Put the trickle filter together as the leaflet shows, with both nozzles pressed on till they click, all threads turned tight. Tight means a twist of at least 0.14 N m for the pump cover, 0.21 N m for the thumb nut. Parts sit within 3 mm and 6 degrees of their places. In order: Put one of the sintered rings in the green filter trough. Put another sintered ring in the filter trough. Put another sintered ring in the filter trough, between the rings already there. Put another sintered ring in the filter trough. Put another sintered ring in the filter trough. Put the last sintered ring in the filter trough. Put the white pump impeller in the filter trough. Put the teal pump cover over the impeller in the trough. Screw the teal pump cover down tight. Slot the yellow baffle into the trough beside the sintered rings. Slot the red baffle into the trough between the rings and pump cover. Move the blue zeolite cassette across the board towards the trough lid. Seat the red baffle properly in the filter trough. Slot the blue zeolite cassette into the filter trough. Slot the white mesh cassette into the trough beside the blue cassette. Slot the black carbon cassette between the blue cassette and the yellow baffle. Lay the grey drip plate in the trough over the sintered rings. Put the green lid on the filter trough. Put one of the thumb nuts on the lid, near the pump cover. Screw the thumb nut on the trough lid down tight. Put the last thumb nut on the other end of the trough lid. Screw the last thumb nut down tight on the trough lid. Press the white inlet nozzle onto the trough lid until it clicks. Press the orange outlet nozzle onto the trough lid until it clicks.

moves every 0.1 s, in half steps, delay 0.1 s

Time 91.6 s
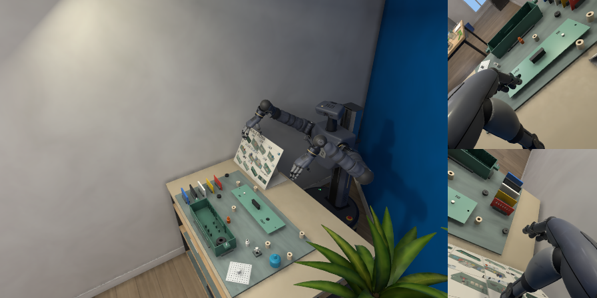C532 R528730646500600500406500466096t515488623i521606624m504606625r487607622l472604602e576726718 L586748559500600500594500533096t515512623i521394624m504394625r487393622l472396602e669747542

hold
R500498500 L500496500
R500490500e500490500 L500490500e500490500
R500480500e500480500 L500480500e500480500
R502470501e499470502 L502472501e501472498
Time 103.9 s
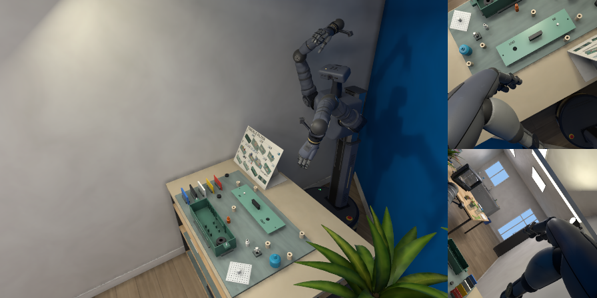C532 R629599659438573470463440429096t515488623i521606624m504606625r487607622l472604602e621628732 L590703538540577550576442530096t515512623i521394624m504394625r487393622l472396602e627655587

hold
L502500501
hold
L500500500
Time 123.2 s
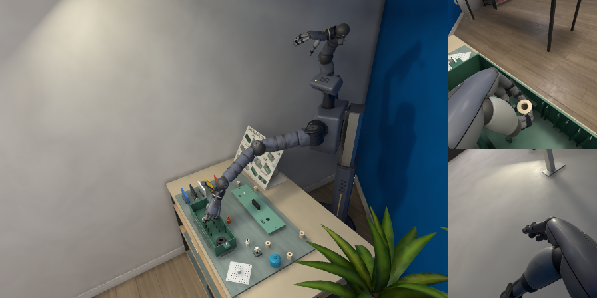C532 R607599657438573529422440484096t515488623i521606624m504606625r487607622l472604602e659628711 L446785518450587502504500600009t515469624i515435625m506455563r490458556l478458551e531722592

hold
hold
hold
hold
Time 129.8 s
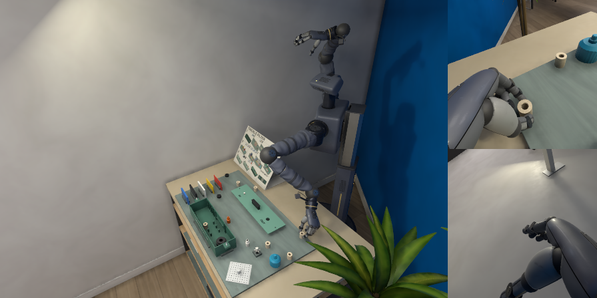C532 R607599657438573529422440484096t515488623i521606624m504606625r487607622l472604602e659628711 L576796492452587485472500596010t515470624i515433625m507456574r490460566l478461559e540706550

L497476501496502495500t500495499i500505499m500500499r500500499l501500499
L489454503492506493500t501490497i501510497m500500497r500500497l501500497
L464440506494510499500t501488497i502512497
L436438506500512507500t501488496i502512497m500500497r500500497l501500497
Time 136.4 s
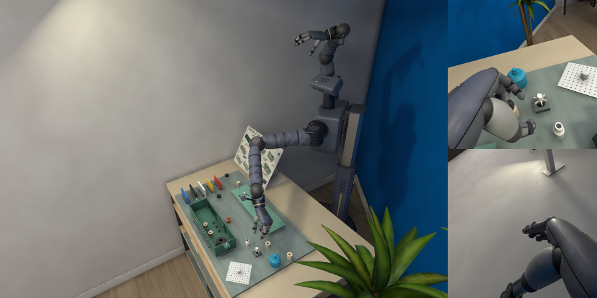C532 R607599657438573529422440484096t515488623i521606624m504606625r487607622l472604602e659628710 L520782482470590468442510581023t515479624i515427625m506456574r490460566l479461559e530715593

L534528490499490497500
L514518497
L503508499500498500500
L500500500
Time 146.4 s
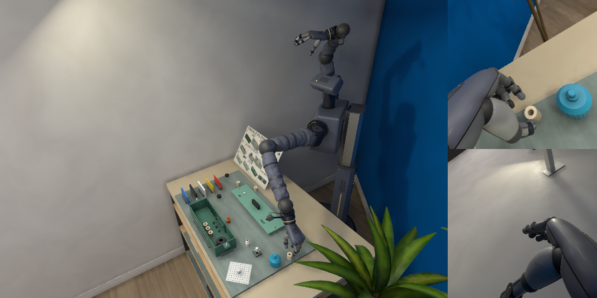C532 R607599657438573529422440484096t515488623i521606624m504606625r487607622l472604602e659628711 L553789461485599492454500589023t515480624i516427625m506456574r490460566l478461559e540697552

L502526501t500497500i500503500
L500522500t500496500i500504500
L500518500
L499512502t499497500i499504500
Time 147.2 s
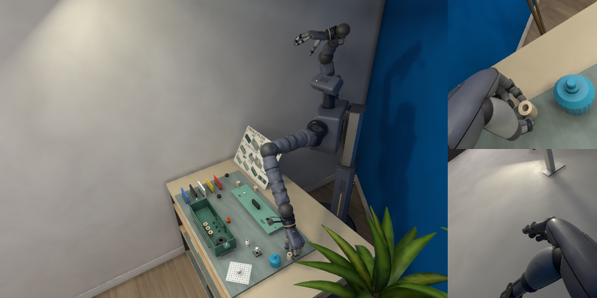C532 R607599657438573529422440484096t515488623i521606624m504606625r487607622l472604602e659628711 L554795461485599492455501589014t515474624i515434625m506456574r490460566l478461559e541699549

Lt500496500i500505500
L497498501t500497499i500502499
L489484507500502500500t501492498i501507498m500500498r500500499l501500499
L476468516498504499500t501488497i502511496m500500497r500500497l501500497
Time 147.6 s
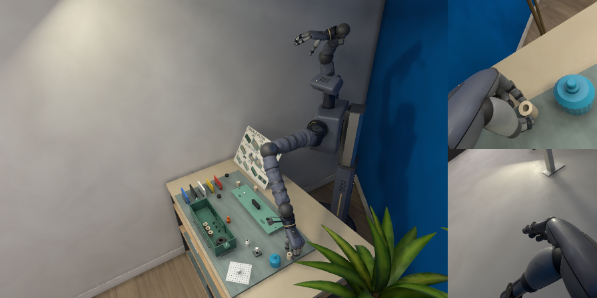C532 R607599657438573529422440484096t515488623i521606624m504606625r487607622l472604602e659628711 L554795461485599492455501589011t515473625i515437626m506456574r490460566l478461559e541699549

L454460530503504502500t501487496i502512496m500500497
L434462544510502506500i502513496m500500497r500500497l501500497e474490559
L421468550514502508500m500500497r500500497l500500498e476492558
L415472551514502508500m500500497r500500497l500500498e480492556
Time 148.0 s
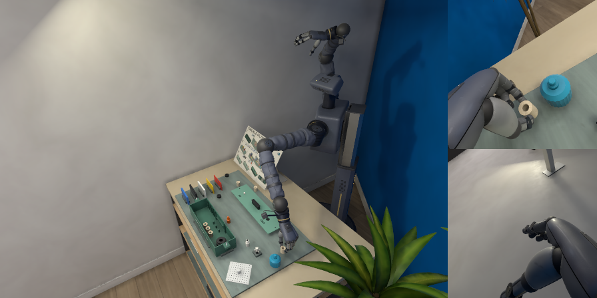C532 R607599657438573529422440484096t515488623i521606624m504606625r487607622l472604602e659628711 L544788467483598495457497590010t515471624i515438625m507456571r490460563l479461556e537697559

L414474553514502508500m500500497r500500497l500500498
L416476554512502507500
L413476555510504506500m500500497r500499497l500499498
L413474555508504502500e489502549
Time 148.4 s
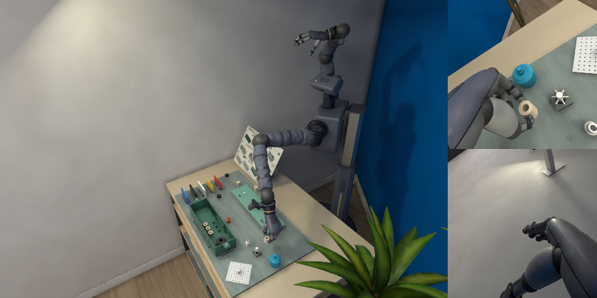C532 R607599657438573529422440484096t515488623i521606624m504606625r487607622l472604602e659628711 L526782479477597505459486590010t515471624i515438625m507456567r490460560l479460554e533696571

L413474555506504501500m500500497l500499498e491502546
L413476555504504500500m500500497r499499499
L413474555502504501500
L415474556500506500500
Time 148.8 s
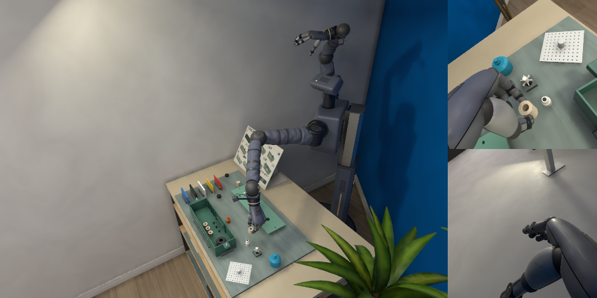C532 R607599657438573529422440484096t515488623i521606624m504606625r487607622l472604602e659628711 L505776492476597510462481591010t515471624i515438625m507456563r490459557l478459551e530698584

L414474558497506501500m500499500r500499499l500499499e497510540
L414476558494506499500e497514536
L414474558491508499500e500518539
L412476557490508501500e501520533
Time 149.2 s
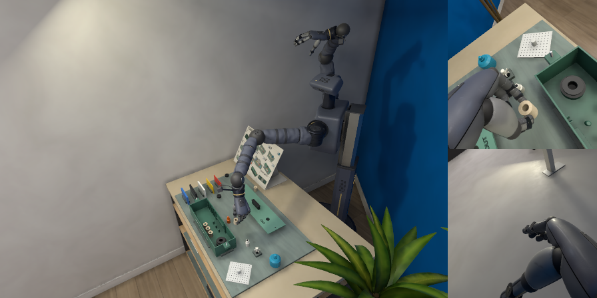C532 R607599657438573529422440484096t515488623i521606624m504606625r487607622l472604602e659628710 L489772503477597509465484592010t515471624i515438625m507455563r490458556l478458551e529701591

L412480557489510503500e499526525
L414486558487512502500e499528518
L416508557487516499500e501538510
L422532551488518497500e501548494
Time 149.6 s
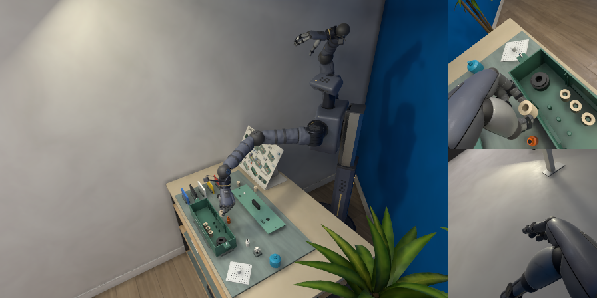C532 R607599657438573529422440484096t515488623i521606624m504606625r487607622l472604602e659628711 L470767515477597502472492596010t515471624i515438625m507455563r490458556l478458551e529706596

L443560536490518494500e500556477
L465576519495518490500
L484568507
L496548502
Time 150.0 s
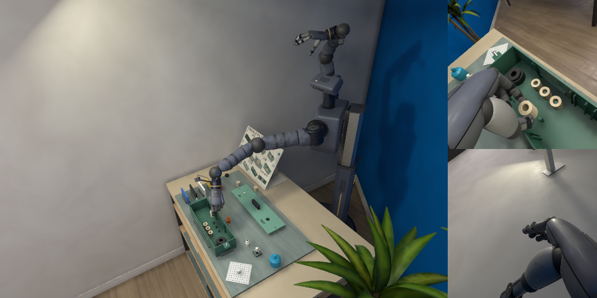C532 R607599657438573529422440484096t515488623i521606624m504606625r487607622l472604602e659627711 L457779523482598497485500599010t515471624i515438625m507455563r490458556l478458551e530717592

L502524501502502501500
hold
L500498500
hold
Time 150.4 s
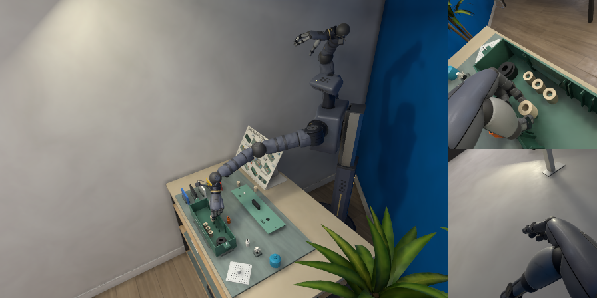C532 R607599657438573529422440484096t515488623i521606624m504606625r487607622l472604602e659628711 L457785523483599498487500599010t515471624i515438625m507455563r490458556l478458551e531722590

hold
hold
hold
L504504500496500500500
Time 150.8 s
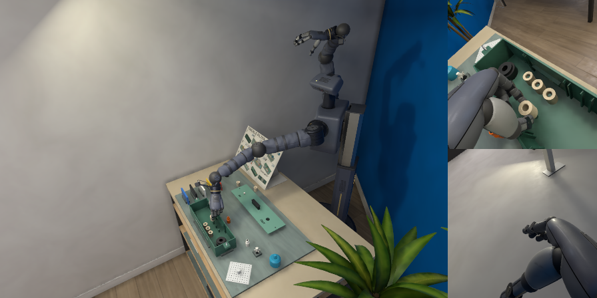C532 R607599657438573529422440484096t515488623i521606624m504606625r487607622l472604602e659628711 L457785523483599498487500599010t515471624i515438625m507455563r490458556l478458551e531722589

L505510499493500500500
L504514500
L502514501
L499514502
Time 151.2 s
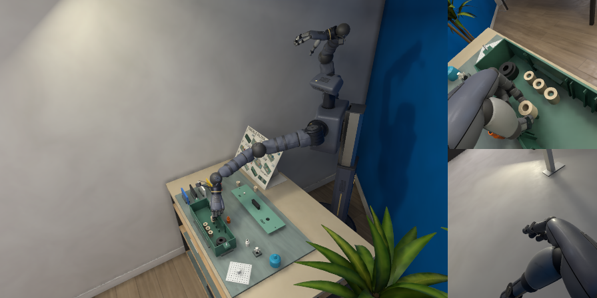C532 R607599657438573529422440484096t515488623i521606624m504606625r487607622l472604602e659628711 L458787523483598495487503599010t515471624i515438625m507455563r490458556l478458551e531724591

L500516500
hold
hold
hold
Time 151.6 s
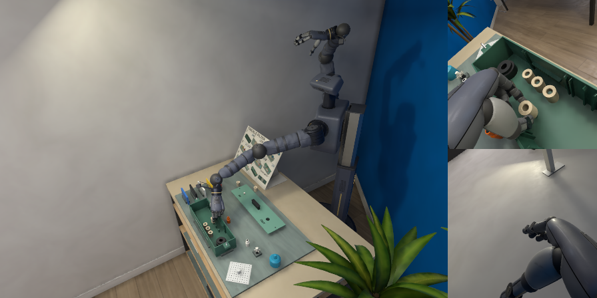C532 R607599657438573529422440484096t515488623i521606624m504606625r487607622l472604602e659627711 L458789523483598495487503599010t515471624i515438625m507455563r490458556l478458550e531725590

hold
L499496502
L499484502
L500474500
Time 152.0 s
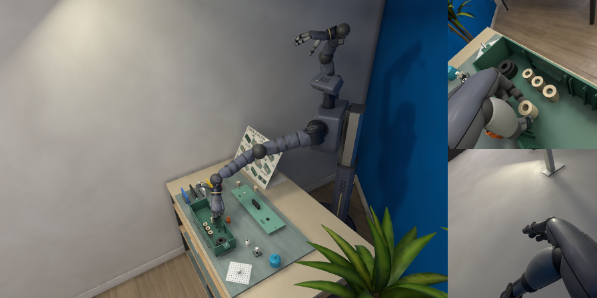C532 R607599657438573529422440484096t515488623i521606624m504606625r487607622l472604602e659628711 L458788523484599495487503599010t515471624i515438625m507455563r490458556l478458550e531724591

L502472501
L502480501
hold
hold
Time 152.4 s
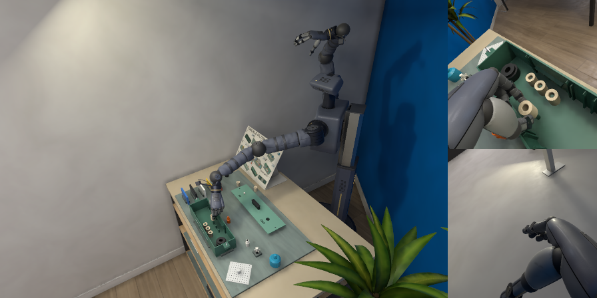C532 R607599657438573529422440484096t515488623i521606624m504606625r487607622l472604602e659628711 L458784523483598495487503599010t515471624i515438625m507455563r490458556l478458550e531722592

hold
hold
L500506500
L498510499
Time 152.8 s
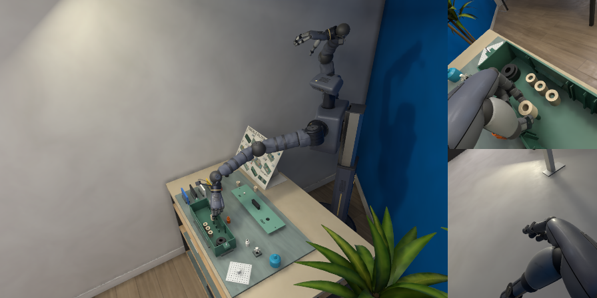C532 R607599657438573529422440484096t515488623i521606624m504606625r487607622l472604602e659628711 L458784523483598495487503599010t515471624i515438625m507455563r490458556l478458550e531722592

L498508499
hold
L500500500
hold
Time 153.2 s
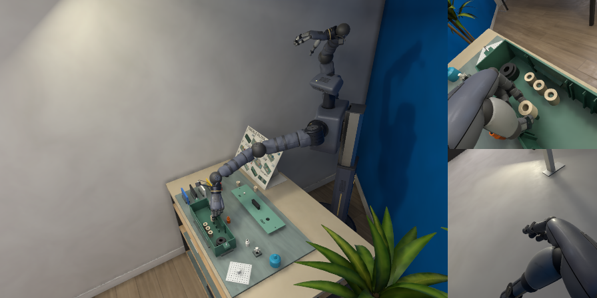C532 R607599657438573529422440484096t515488623i521606624m504606625r487607622l472604602e659628711 L457785523483598495487503599010t515471624i515438625m507455563r490458556l478458550e531723591

hold
L502504501502500501500
L502510501e502496504
L502514501
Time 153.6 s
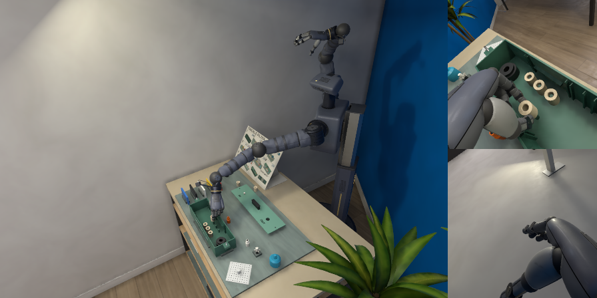C532 R607599657438573529422440484096t515488623i521606624m504606625r487607622l472604602e659628711 L457786523483598496487502599010t515471624i515438625m507455563r490458556l478458550e531723591

L500514500
L500516500
L500514500
L502510501
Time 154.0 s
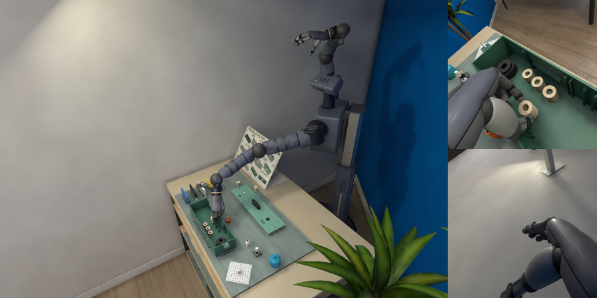C532 R607599657438573529422440484096t515488623i521606624m504606625r487607622l472604602e659628711 L457789523483598496487502599010t515471624i515438625m507455563r490458556l478458550e531724590

L502510501502500501500
hold
hold
L499498502
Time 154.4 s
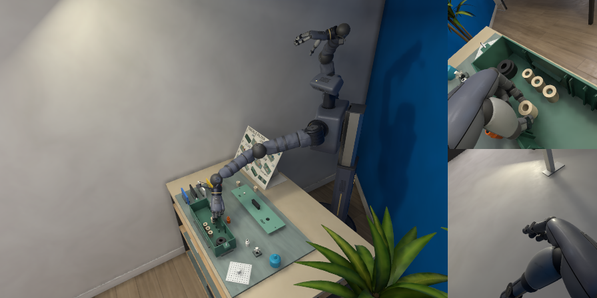C532 R607599657438573529422440484096t515488623i521606624m504606625r487607622l472604602e659628711 L458789523483598496487502599010t515471624i515438625m507455563r490458556l478458550e531724590

L499486502
L500474500
L502470501
L502480501499500502500
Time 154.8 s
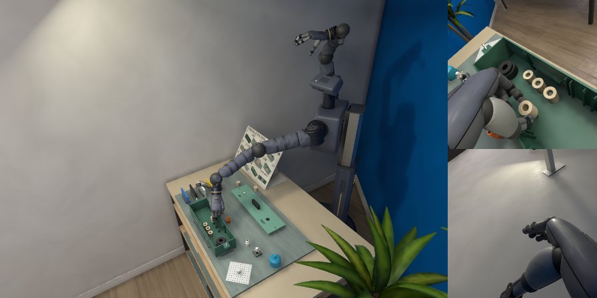C532 R607599657438573529422440484096t515488623i521606624m504606625r487607622l472604602e659628711 L457786523482598496487501599010t515471624i515438625m507455563r490458556l478458550e531723592

hold
hold
hold
hold
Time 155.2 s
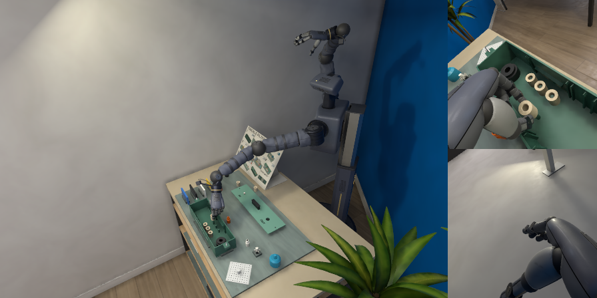C532 R607599657438573529422440484096t515488623i521606624m504606625r487607622l472604602e659628711 L458784523482598496487502599010t515471624i515438625m507455563r490458556l478458550e531721593

L500504500
L500510500498500499500
hold
hold
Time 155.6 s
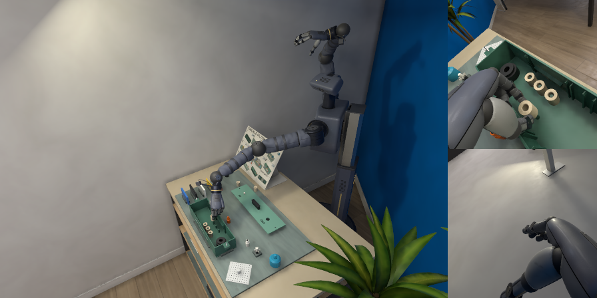C532 R607599657438573529422440484096t515488623i521606624m504606625r487607622l472604602e659628711 L457785523482598495487502599010t515471624i515438625m507455563r490458556l478458550e531722592

hold
hold
hold
L500500500
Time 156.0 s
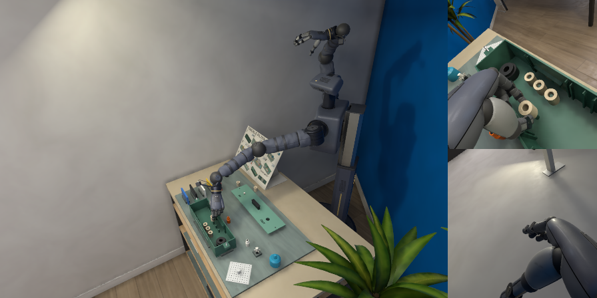C532 R607599657438573529422440484096t515488623i521606624m504606625r487607622l472604602e659628711 L457785523482598495487503599010t515471624i515438625m507455563r490458556l478458550e531723592

L498504499t502488497r500499500
L500508500501500498500
L501512498
L500514500
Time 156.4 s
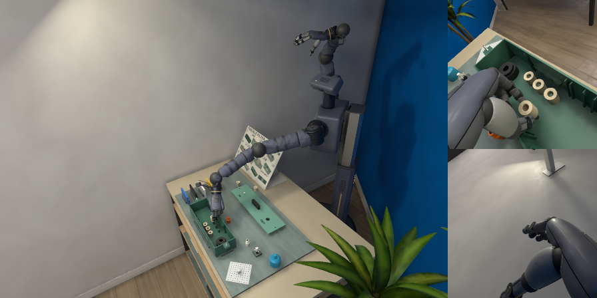C532 R607599657438573529422440484096t515488623i521606624m504606625r487607622l472604602e659628711 L457787523483598496487502599010t515471624i515438625m507455563r490457556l478458550e531724591

L500514500
L500516500
L500512500
L501510503
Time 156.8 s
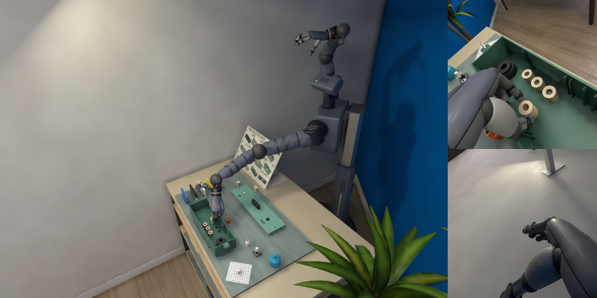C532 R607599657438573529422440484096t515488623i521606624m504606625r487607622l472604602e659628711 L457789523483598495487503599010t515471624i515438625m507455563r490457556l478458550e531725589

hold
hold
hold
L500498500
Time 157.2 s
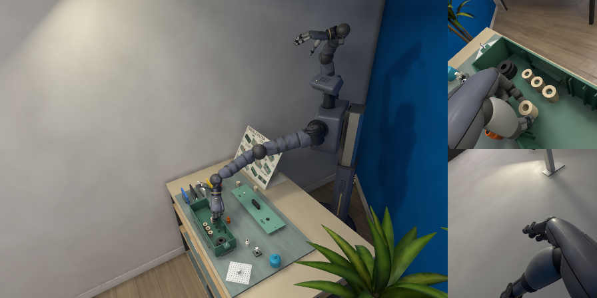C532 R607599657438573529422440484096t515488623i521606624m504606625r487607622l472604602e659628711 L457789523484599495488503599010t515471624i515438625m507455563r490457556l478458550e531725589

L500484500
L500474500e495476516
L501472503
L501480503
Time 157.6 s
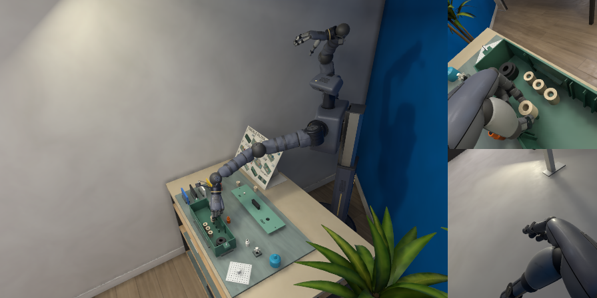C532 R607599657438573529422440484096t515488623i521606624m504606625r487607622l472604602e659628711 L457785523483598496487502599010t515471624i515438625m507455563r490457556l478458550e531723591

hold
hold
hold
hold
